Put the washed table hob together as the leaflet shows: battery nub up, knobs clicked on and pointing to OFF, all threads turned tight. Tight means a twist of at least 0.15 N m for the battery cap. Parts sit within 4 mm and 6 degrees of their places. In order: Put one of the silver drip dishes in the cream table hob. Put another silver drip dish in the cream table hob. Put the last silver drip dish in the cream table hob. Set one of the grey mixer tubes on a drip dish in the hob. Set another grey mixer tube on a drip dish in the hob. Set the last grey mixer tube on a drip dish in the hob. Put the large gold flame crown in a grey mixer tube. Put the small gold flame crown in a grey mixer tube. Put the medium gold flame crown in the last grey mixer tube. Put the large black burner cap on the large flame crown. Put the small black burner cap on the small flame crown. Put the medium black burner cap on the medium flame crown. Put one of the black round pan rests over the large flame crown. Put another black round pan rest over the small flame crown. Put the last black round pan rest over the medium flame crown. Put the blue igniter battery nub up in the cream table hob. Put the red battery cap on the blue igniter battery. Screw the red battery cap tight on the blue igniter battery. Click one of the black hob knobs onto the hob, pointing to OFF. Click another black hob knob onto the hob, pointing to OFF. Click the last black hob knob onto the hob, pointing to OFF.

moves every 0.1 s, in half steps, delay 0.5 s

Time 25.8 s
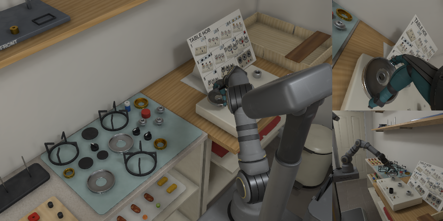C541 R553756561499600501474499596080t513480598i518597600m503596603e554679465

R502508508
R501506506
R501506502
R500510500
R499518498
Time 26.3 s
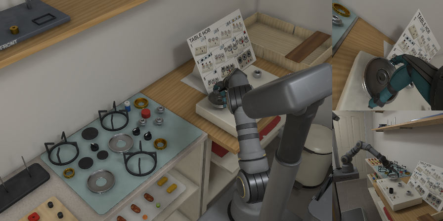C541 R554760564498600501473499596080t513480598i518597600m503596603e555682468

R499524498t498507503i500490504m501492502
R499526498
R500522500
R500516500
R500510500
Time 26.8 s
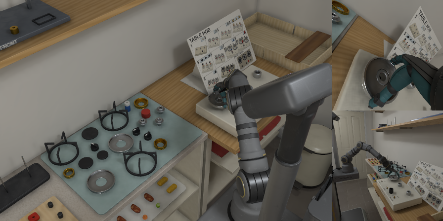C541 R554762564498600501474499596080t513480598i518597600m503596603e555683469

Rt501508503i499491503m500493501
hold
hold
Rt499506502i499494502m500495501
R498500501t499501501i500498501m500499501
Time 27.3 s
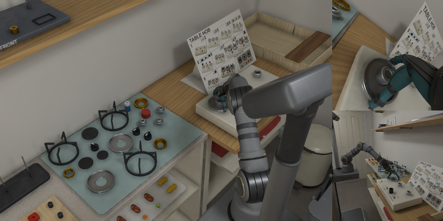C541 R554767564499600501474499596080t512479598i518596601m504595603e556685470

R498498501t499499499i501500500m500501500
R498494501t497498499i500501499m500501499
R500470500t501498498i500501499m500501498
R495444498t500497498i500502498m500502498
R473426487500494500500t498495495i500507495m500509493
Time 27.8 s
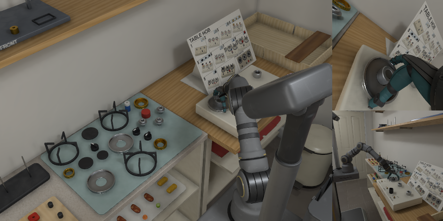C541 R554768564498600501474499596080t513479598i518597600m504596603e556685470

R445428476500488500500t500494494i500509493m500510492
R414450463500482500500t501497497i500507495
R393476453498480501500
R382494448498478501500e462478465
R378498446500478500500
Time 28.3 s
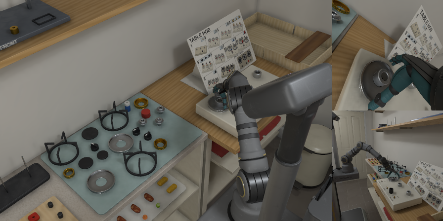C541 R554762564498600501473499596080t512475596i518599598m504598601e555684469

R378500446499476498500
R378500446499476498500
R379500447500476500500
R379500447500478500500
R379500447500478500500
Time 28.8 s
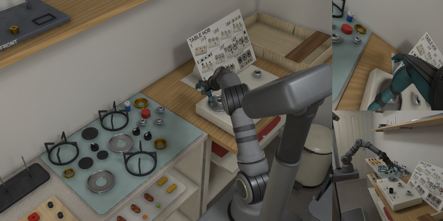C541 R530754554498600501459499591080t513471592i518607592m504607593e548675459

R379500447500478500500
R379500447500478500500
R379500447500478500500
R378500446500476500500
R378498446500476500500
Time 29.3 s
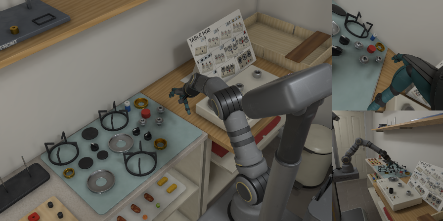C541 R506754543499600501444499583080t513471592i518607592m504608593e542674455

R381500446500476500500
R381498446500478500500
R383500447500478500500
R387500450500480500500
R405500459501482502500
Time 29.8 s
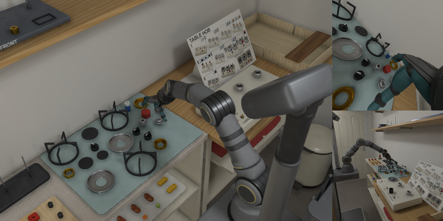C541 R478754531499600501431499572080t513471592i518607592m504608593e534675451

R427500467501486502500
R457500482
hold
hold
hold
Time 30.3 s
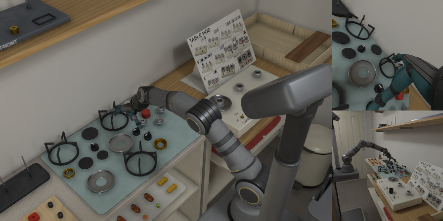C541 R452754519500600500420500559080t513471592i518607592m504608593e524682449

R503498501
hold
R502512504
R503540505
R504572507e487526514
R503596505e485536519
R502600504e487540522
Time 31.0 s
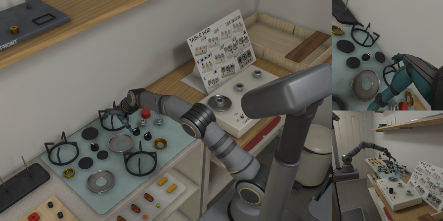C541 R445754516499600501417499555080t513471592i518607592m504608593e520685448

R503594501e489540523
R503578501e490536521
R502560499e495528516
R501538502e497520511
R501518502e498510505
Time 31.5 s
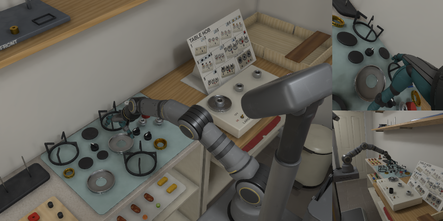C541 R445769517499600501417499555080t513471592i518607592m504608593e517691452

R500504500498498501500e499504503
Re498502501
hold
R500500500500500500500
hold
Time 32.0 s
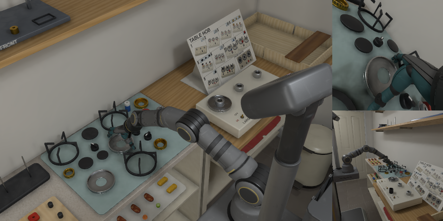C541 R445781517499600501417499555080t513471592i518607592m504608593e516697455

hold
Rt500505504i499494504m499495504
hold
Ri500495504m500495504
Rt500502501i500496503m500495503
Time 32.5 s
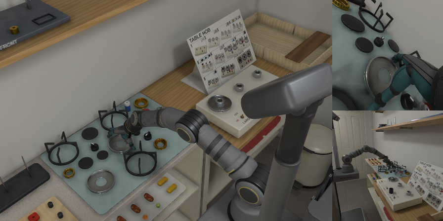C541 R445782517499600500416499555080t513471592i518607592m504608593e516697455

Ri500495503m500495503
Rt500502501i500499500m500495503
Rt500503502m500496503
Rt500502502m500498502
Rt500502501i500498502m500499500
Rt500506503i500494503m500497500
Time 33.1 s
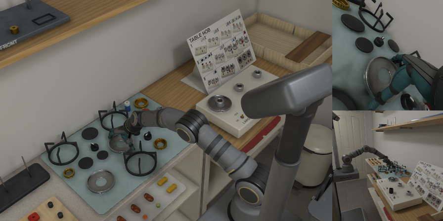C541 R445782517499600500416499555080t513477596i518601597m503601599e516697455

Rt500510504i500492504m500496501
Rm500495501
R503496501t500511504i500492503m500494502
R503488501
R501470502m500494502
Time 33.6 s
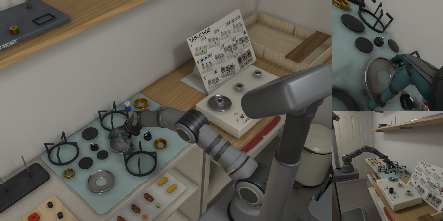C541 R445782517499600500416499555080t513479598i518598599m503598600e516697455

R500446500
R500420500
R501398502
R512390501500504500500
R530390498500514500500
R555412494500522500500
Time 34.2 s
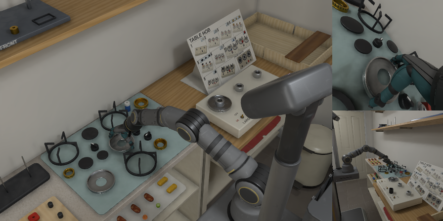C541 R445777517499600500416499555080t513481598i518598599m503597601e516695454

R579442491500524500500
R588472491499522498500
R581490492499520498500
R560498494499514498500
hold
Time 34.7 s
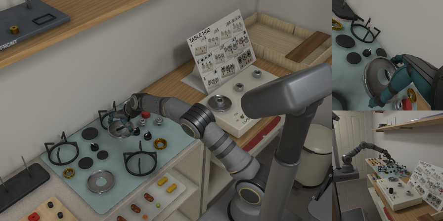C541 R448757517499600501419499559080t513481598i518598599m503597601e519686449

Rt499508504i499491504m500493502
hold
hold
Rt500511504i500493503m500495501
B500498500
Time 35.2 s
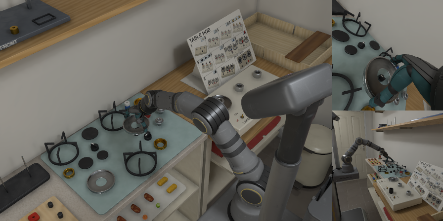C541 R464752515499600501429499570080t513481598i518598599m503597601e527674441

B498493500
B496486500
B493478500
B491470500
B489463500
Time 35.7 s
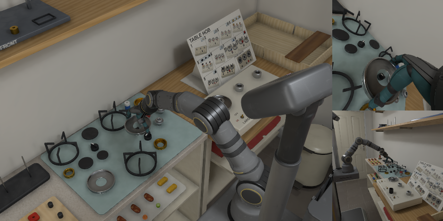C541 R465752515499600501429499570080t513479598i518597600m503596602e528673441

B487456500
B485450500
B484445500
Rt498509503m501494501 B482441500
B481437500
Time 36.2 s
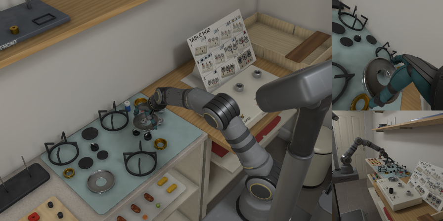C541 R476752522499600501429499570080t513480598i518597600m503597601e540673447

B480434500
B480432500
B479431500
B479430500
Rt500508503 B480430500
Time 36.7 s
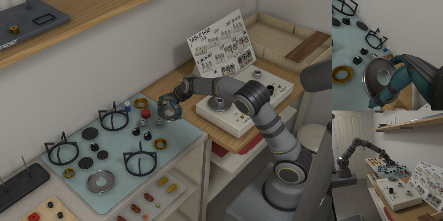C541 R500752535500600501429499570080t513480598i518597600m504597601e560673459

B480432500
B480435500
B481438500
B483442500
B485447500
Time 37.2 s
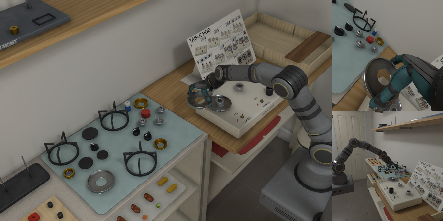C541 R537752556499600501429499570080t512480598i518597600m504597601e600673482

B486453500
B487459500
B489465499
Rt501508503i499492503m500493502 B492472499
B494480500
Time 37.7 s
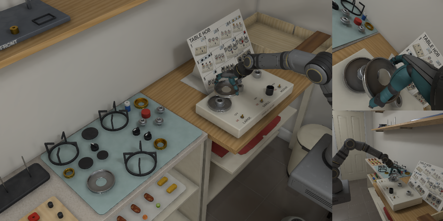C541 R564752572499600500429499570080t513480598i518597600m504597601e624673496

B497488501
hold
hold
hold
Rt498508503
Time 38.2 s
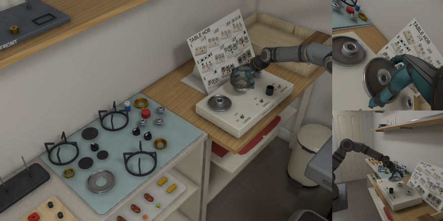C541 R581752582499600500429499570080t513480598i518597600m504597601e643673507

hold
hold
R499502503
R497516515497500504500
R493530530496500506500
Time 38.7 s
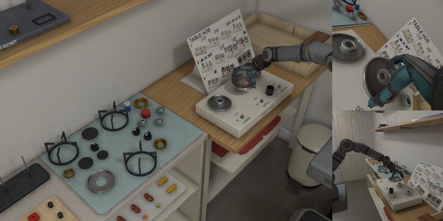C541 R582752583499600501429499570080t514480598i518597600m504597602e646673508

R493536535496502506500
R494532528
R496524518
R497518513
R499514512
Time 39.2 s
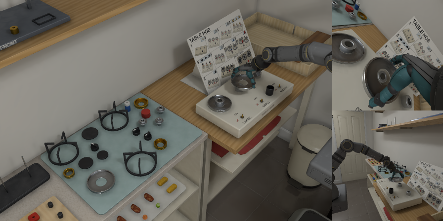C541 R582754585498600499429499570080t513480598i518597600m504597602e645675511

R499512512
R499510512
R499508507
R500506504t498507503i500492503
R500506500
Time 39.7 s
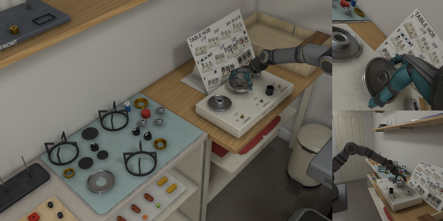C541 R580760589496600498429499571080t513480598i518597600m504597602e643679515

R500512500
R502520499
R502524499
R503526501
R501522502
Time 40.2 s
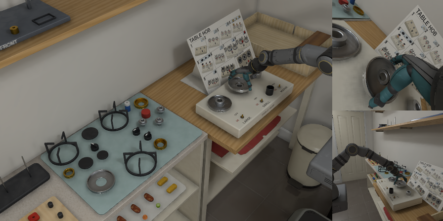C541 R580762591496600499430498571080t513480598i518597600m504597602e643681517

R501514502
R500508500
Rt500508503
hold
hold
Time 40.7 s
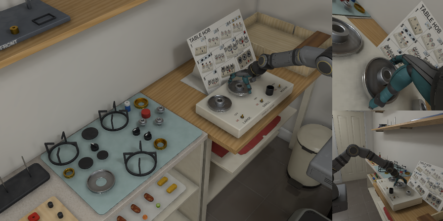C541 R580767590496600499430498571080t512479598i518597600m504596602e642683519

Rt499504502i500496502m500497501
R501500502t499500500i500499500m500499500
Rt500499499i500501499m500501499
Rt500498499i500501499m500501499
Rt499497498i500502498m500502498
R500498500t500497497i500503498m500503498
Rt498493493i500508494m500509493
Rt500496496
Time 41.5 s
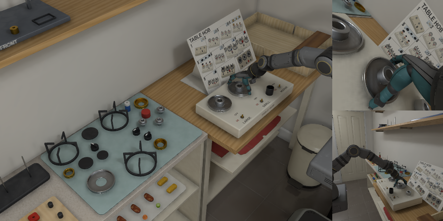C541 R580768590496600499429498571080t512479598i518598599m504597601e642683520

Rm500505496
Rt501500500
hold
hold
R501488502
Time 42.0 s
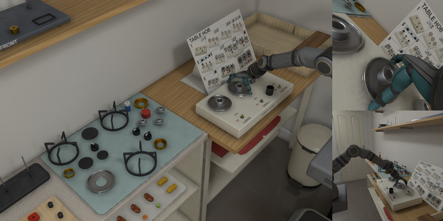C541 R580768590496600499430498571080t512472593i518604595m504604596e642683519

R501468502
R501444497500498500500
R498426492501498497500
R495430482503496496500
R491450469504496494500
R491476469
R494490480501498497500
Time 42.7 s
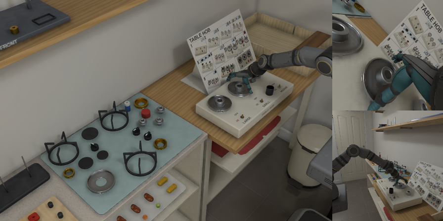C541 R580765591496600499429498571080t512472592i518607592m504607594e643681518

hold
hold
hold
R500500500
hold
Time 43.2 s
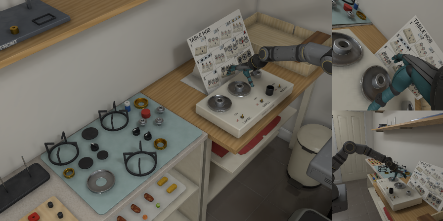C541 R579754585499600500428499569080t512472592i518607592m504607594e643677511

B500503500
B501508500
B502515500
B503521500
B504527500
B504533500
B505538500
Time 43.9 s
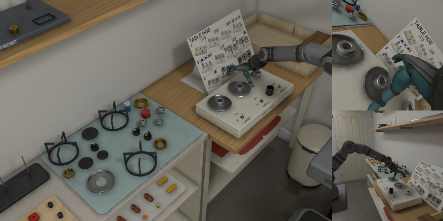C541 R578753585499600500427499569080t512472592i518607592m504607594e643676511

B505543501
B506548501
R500500500 B507553500
B508557500
B508561500
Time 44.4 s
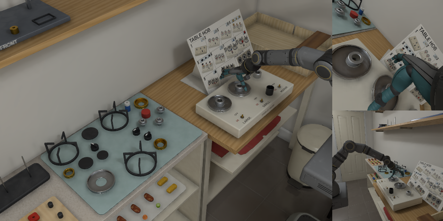C541 R569753577499600500427499569080t512472592i518607592m504607594e633676503

B508565500
B509568501
B509570501
B509572500
B510573500
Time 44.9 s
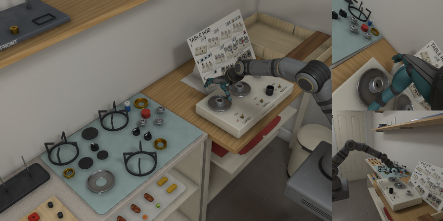C541 R546753558499600500427499569080t512472592i518607592m504607594e608676482

B510574501
B510574501
B509574500
B509574500
B509573500
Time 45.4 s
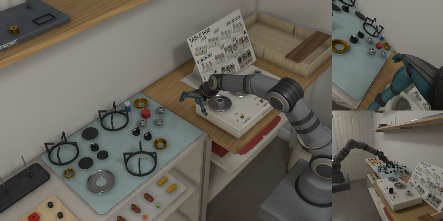C541 R520753537499600500427499569080t512472592i518607592m504607594e584676463

B510571501
B509568501
B508566500
B508563500
B508559500
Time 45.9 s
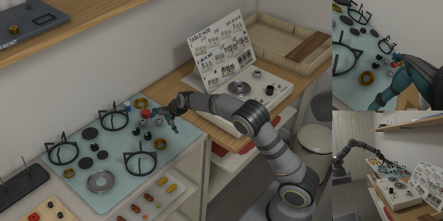C541 R489753511499600500427499569080t512472592i518607592m504607594e554676438

B508555500
B507550500
B506546501
B505541501
B504535500
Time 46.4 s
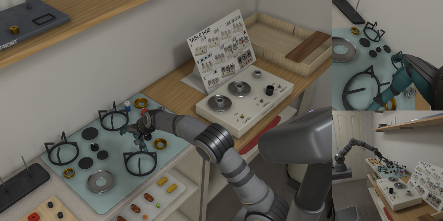C541 R460753488499600501427499568080t512472592i518607592m504607594e525676415

B504529500
B503524500
B502518500
B501511500
B501505500
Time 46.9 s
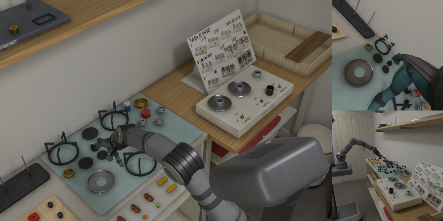C541 R438753470499600501427499568080t512472592i518607592m504607594e502676396

hold
hold
hold
R501526506
R499556512
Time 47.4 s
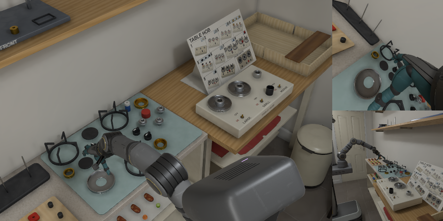C541 R430753463499600501427499568080t512472592i518607592m504607594e496676390

R499588516500502500500
R498600514
R500600509
R501590506
R501570502
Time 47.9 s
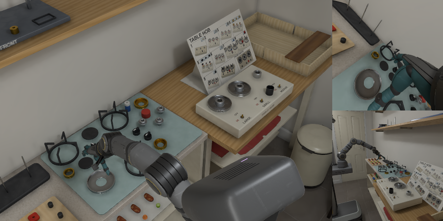C541 R430754464499600501427499568080t512472592i518607592m504607594e495677391

R501550502
R500528500
hold
hold
hold
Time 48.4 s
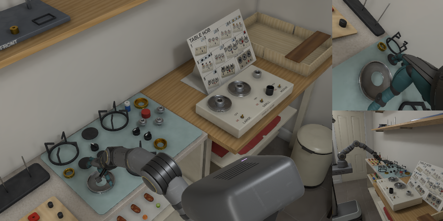C541 R430775466500600500427499569080t512472592i518607592m504607594e492686399

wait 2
Rt500504504i499496504m500495504
hold
Rt500504503i500495504m500495504
Ri500492505m500495504
Rt500502501i500492505m500495504
Rt500502501i500493504m500494503
